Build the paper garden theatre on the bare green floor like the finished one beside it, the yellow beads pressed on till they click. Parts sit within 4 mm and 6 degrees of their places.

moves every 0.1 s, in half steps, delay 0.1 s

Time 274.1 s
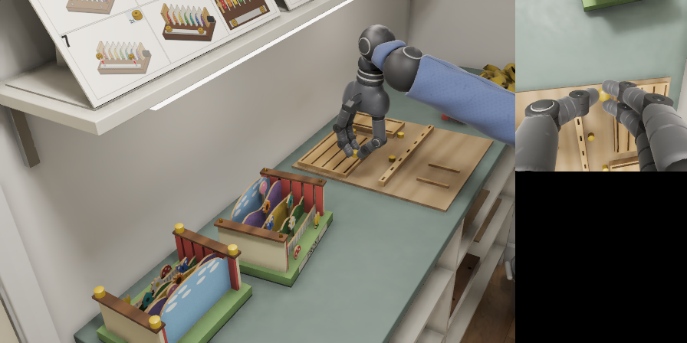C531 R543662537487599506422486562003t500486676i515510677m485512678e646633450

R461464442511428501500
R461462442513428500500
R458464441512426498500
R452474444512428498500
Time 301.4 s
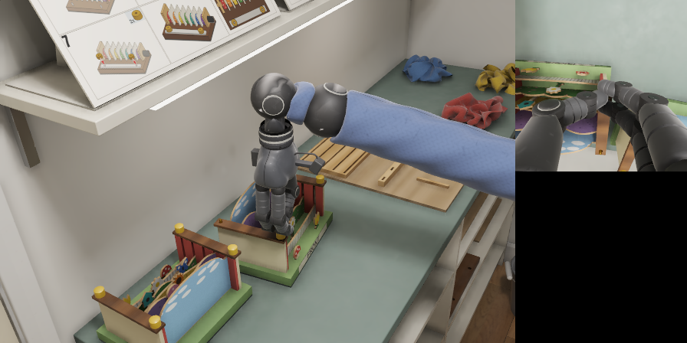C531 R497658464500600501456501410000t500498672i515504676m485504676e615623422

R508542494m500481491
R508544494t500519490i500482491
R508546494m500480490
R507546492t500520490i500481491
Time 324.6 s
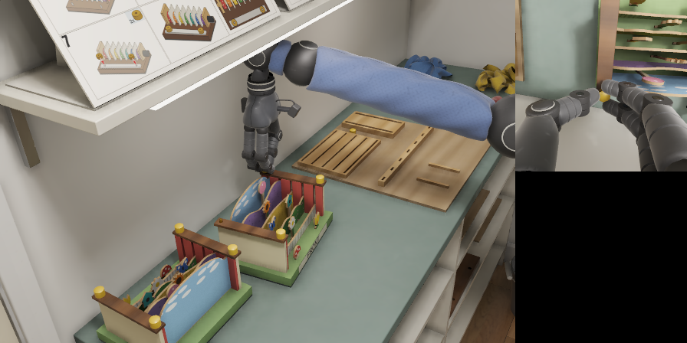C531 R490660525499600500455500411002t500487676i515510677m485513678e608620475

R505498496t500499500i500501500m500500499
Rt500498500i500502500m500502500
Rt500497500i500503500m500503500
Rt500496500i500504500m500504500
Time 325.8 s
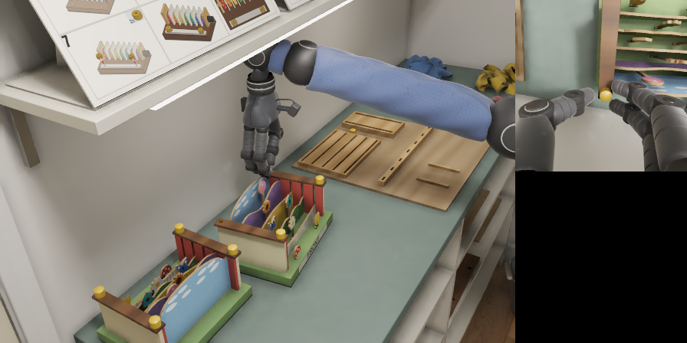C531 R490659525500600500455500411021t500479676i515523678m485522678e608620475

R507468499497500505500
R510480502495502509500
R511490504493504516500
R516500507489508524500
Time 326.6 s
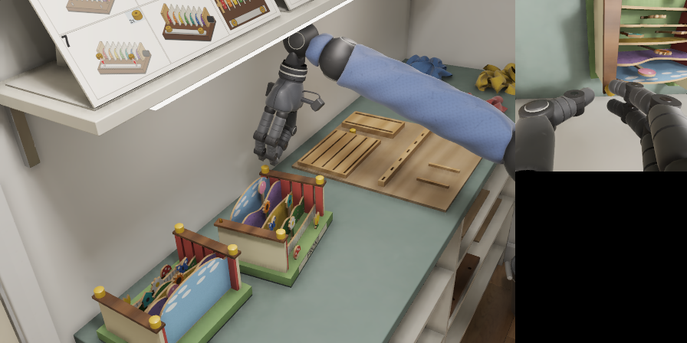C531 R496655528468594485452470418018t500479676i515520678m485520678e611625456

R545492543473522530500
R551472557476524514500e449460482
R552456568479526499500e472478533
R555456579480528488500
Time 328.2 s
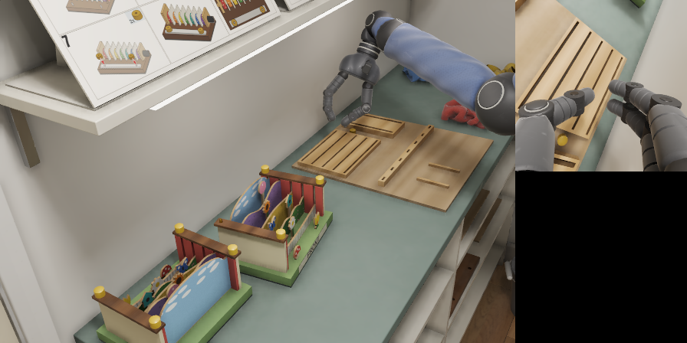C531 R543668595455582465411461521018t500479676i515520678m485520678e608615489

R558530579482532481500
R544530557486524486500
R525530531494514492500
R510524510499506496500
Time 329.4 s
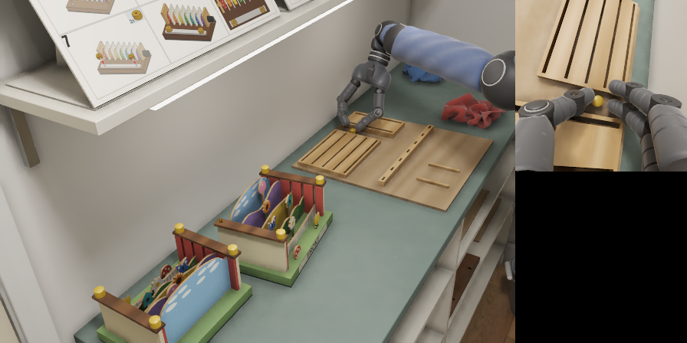C531 R554681610458583463414476545018t500479676i515520678m485520678e617612509

R502514499
hold
Rt500503501i500495500m500495500
hold
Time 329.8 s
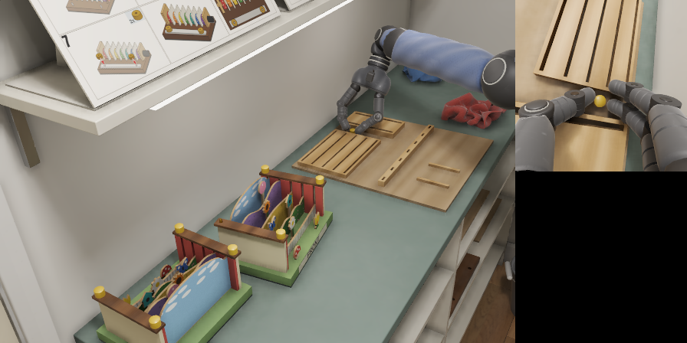C531 R554684610458583463414477545017t500480676i515520678m485520678e618612509

Rt500503501i500495500m500495500
Rt500504500i500495500m500499500
Rt500499500i500495500
Ri500495500
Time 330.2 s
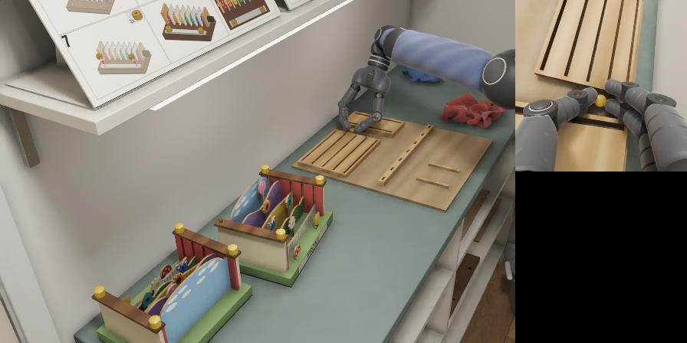C531 R554684610458583463414477545009t500484676i515513678m485517679e618612509

Ri500495500
Rt500500501i500500499
Rt500503499i500499499m500497499
Rt500504499i500499499m500496499
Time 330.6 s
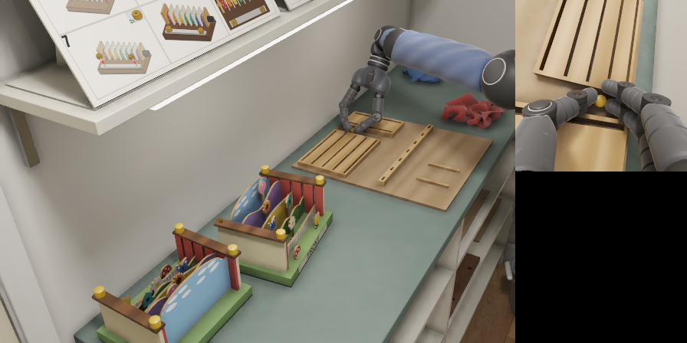C531 R553684610458583463414476545007t500484676i515509678m485517678e618612509

Ri500498499m500495498
hold
Rt500503499
hold
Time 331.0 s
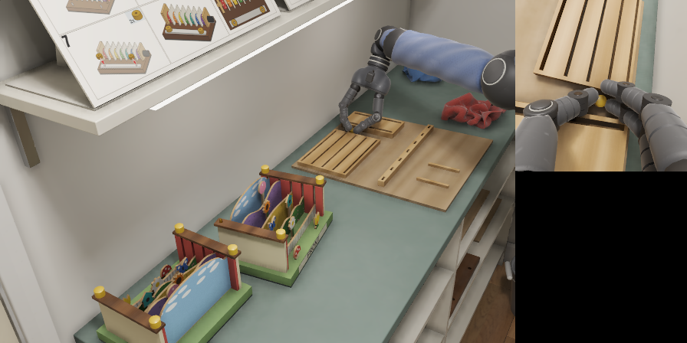C531 R553684610458583463414476545005t500485676i515508677m485517678e618612509

hold
R511496491
R520492484
R531490475t500502499m500496499
R540490470i500501500
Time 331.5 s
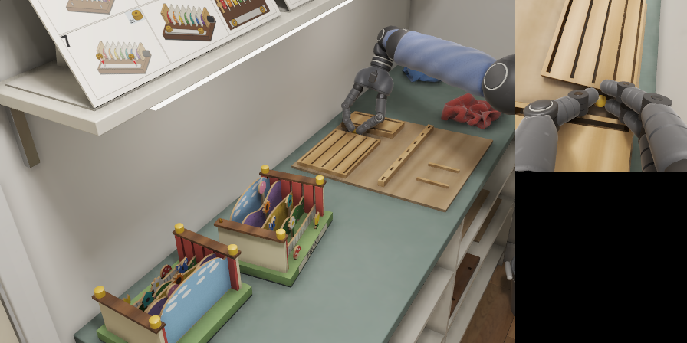C531 R557683608458583463414476545005t500485676i515508677m485517678e618615505

R549494466498500501500t500501500i500501501
R554496462
R556498461t500502499
R556498461t500504499i500499500m500496499
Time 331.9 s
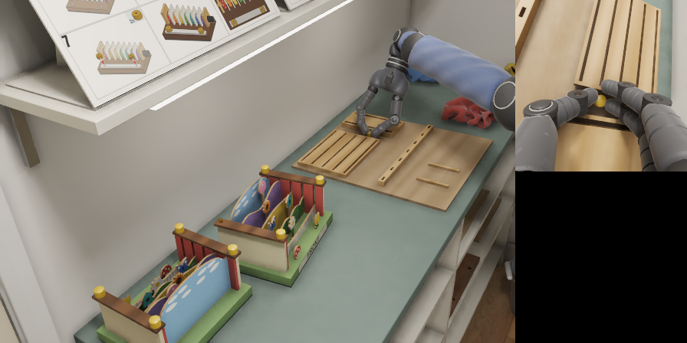C531 R567683600457583464414476545006t500484676i515509677m485516678e621622496

R556498461i500498499
R554498459m500495499
R549498466
R543500471m500494498
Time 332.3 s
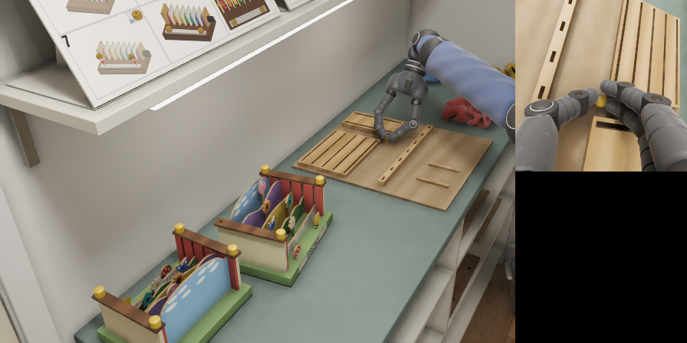C531 R577683593457583464414476545005t500485676i515508677m485517679e624626488

R531504478t500504499i500499500
R520504484t500502499i500500501m500495498
R511500491m500496499
R505500496t500501499i500501500m500497499
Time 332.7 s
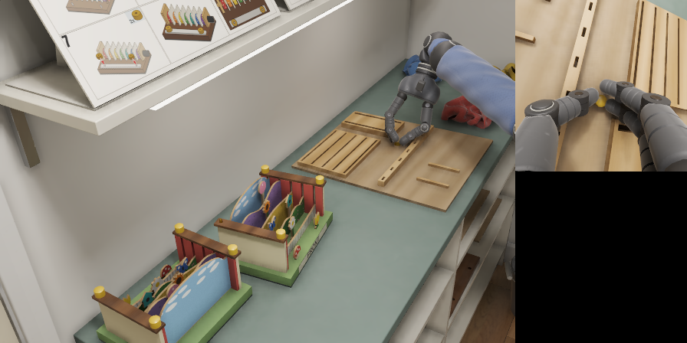C531 R583684589458583463414476545005t500485676i515508677m485517679e626629483

Rt500501500i500500499m500499500
Rt500499500m500501500
Rt500498500i500502500m500502500
Rt500496500i500504500m500503500
Rt500495500i500505500m500504500
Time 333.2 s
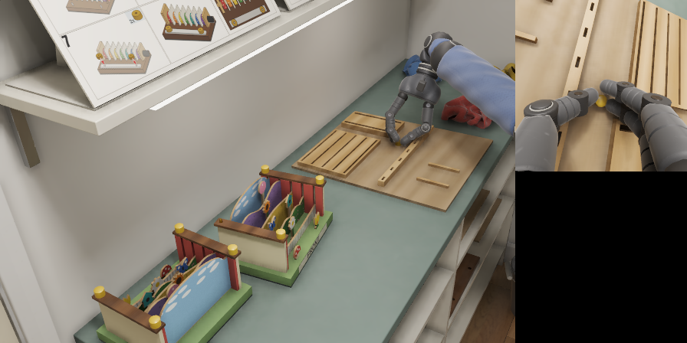C531 R583684589458583463414476545006t500484676i515508677m485518678e626629483

Rt500489501i500513501m500509500
Rt500487501i500512501m500509499
Rt500487502i500510501m500504500
Rt500487503m500499500
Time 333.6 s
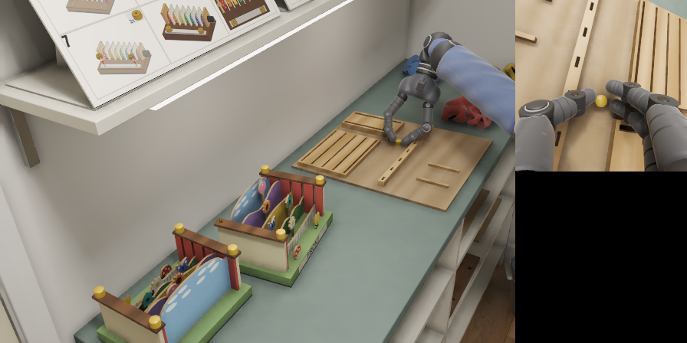C531 R582684589458583463414476545018t500481675i515518677m485525678e626629484

Rt500488503
Rt500488503i500501500
Rt500488503
Rt500488503m500499500
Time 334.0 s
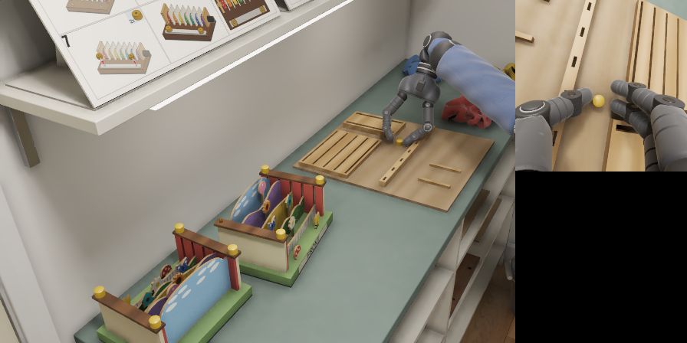C531 R582684590458583463414476545025t500476675i515523678m485524678e626629484

hold
Rt500489504
hold
hold
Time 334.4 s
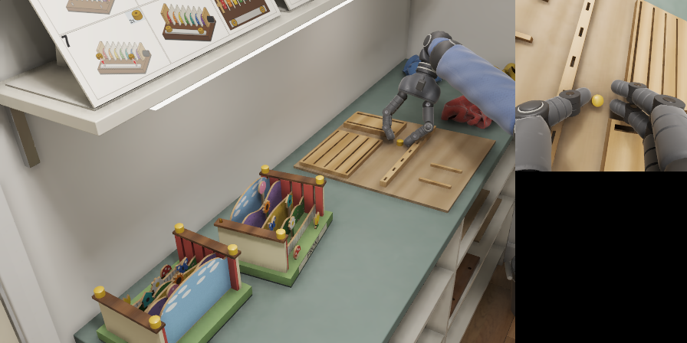C531 R583683590458583463414476545027t500474676i515523678m485524678e626629484

R502488496
R502474496503500500500
R499468496511496501500
R501470494521488504500t500498500
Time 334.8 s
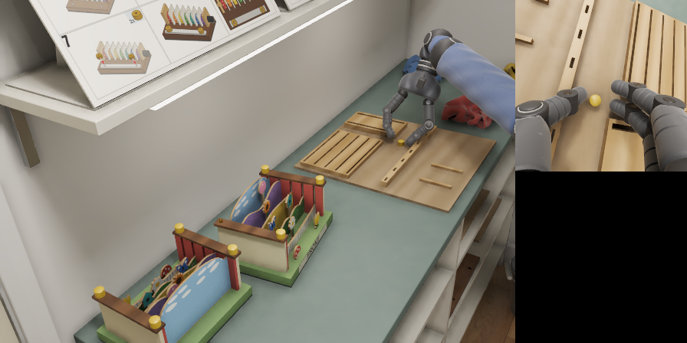C531 R583681589458583463414476545034t500467679i515523678m485524678e626629483

R502482496530478502500t500507498
R503490497536468500500t500510498
R503490497536456497500t500509498
R503482497535446495500
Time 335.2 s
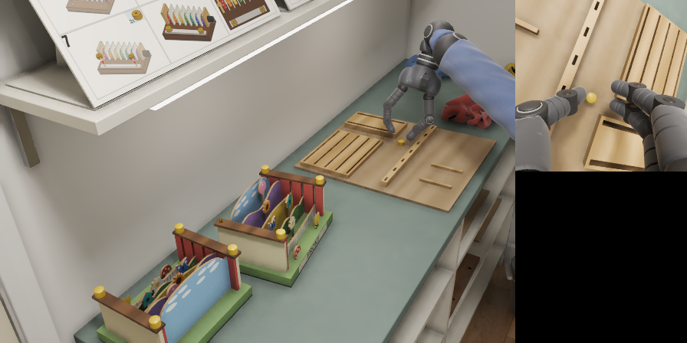C531 R583678589464590476408468521029t500472677i515523678m485524678e631633476

R503482497533442494500e546520509
R503488497532440492500e550520511
R502490499530438489500e545516518
R502488499528436487500
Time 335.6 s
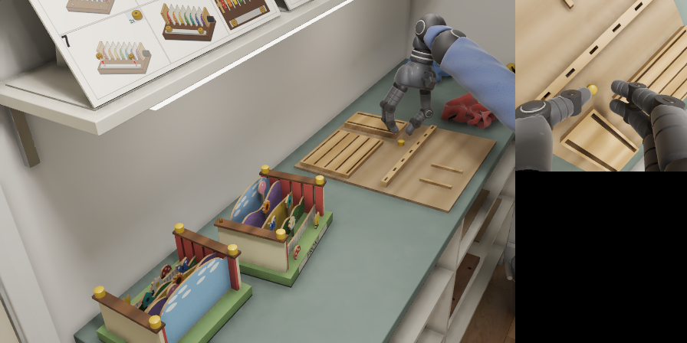C531 R583676589476596484406473480026t500475677i515523678m485524678e638637477

R502490499524434486500
R502494499522436485500i500501500
R501498502516444485500t500504499i500498500m500497499
R502504499513452487500t500502500m500498500
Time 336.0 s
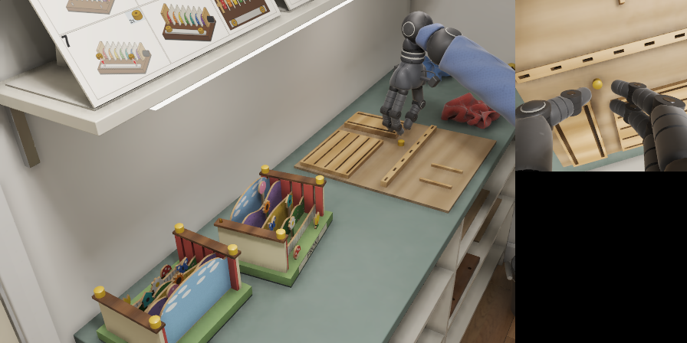C531 R583674589492600495424491435026t500475677i515523678m485524678e648640481

R502518499507468492500t500503499i500498500m500498499
R503528497503486497500t500499500i500501500m500501500
R502520499500496500500t500500501i500500501m500500501
Rt500500501m500500501
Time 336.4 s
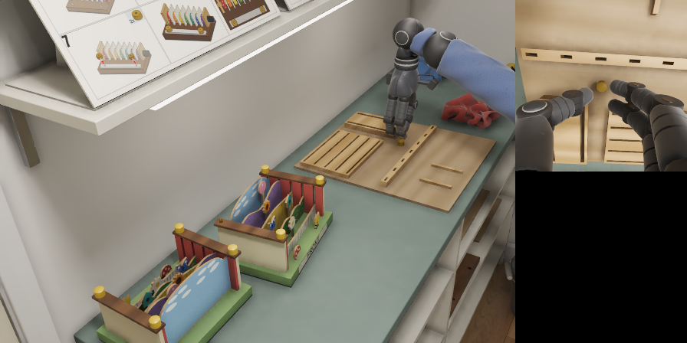C531 R584679590500600501442501418022t500477676i515522678m485522678e654641484

R502496499
Ri500499500
R503498497
R504508499
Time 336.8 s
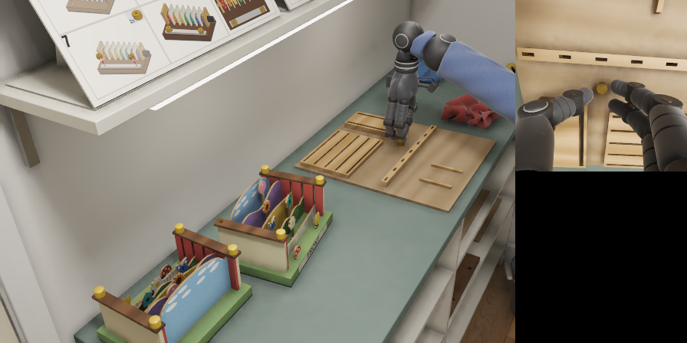C531 R583679590500600500442500418022t500477677i515522679m485522678e653641484

R507518499
R506522501
R504520499
R504512499
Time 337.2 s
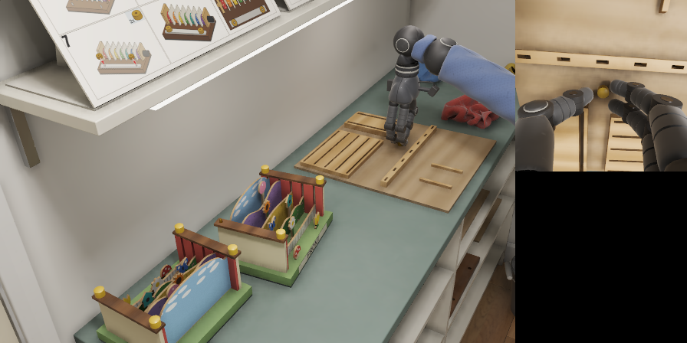C531 R584683590500600500442500418022t500477677i515522679m485522678e655641484

hold
R502498499
Rt500506500i500494500m500494500
hold
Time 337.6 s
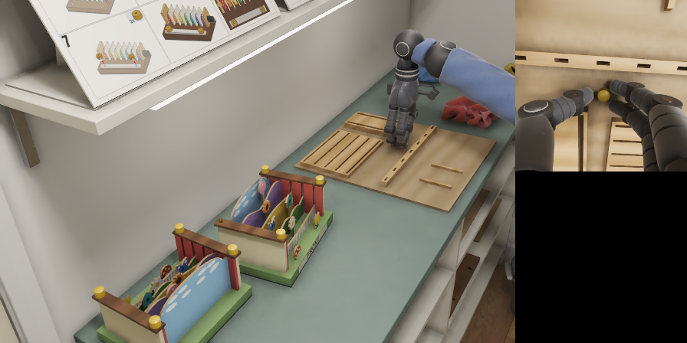C531 R584685590500600500442500418020t500478677i515521679m485521679e655641484

Ri500494500m500494500
Rt500506500i500494500m500494500
Rt500506500i500494500m500494500
Rt500506500i500494500m500494500
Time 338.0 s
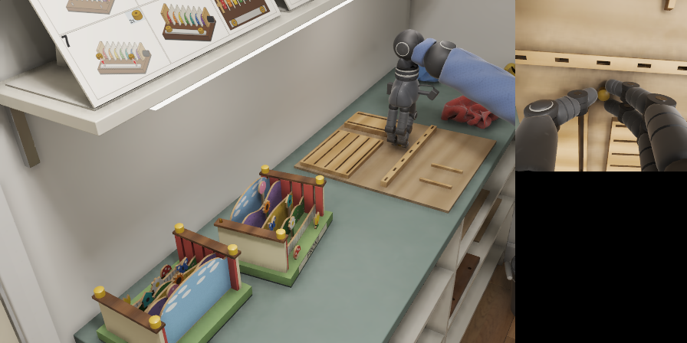C531 R584685590500600500442500418007t500485677i515514679m485514679e655641484

Rt500500499i500499499m500493499
Rt500505498i500495498m500496498
Rt500509496i500492497m500494497
Rt500514494i500489496m500492496
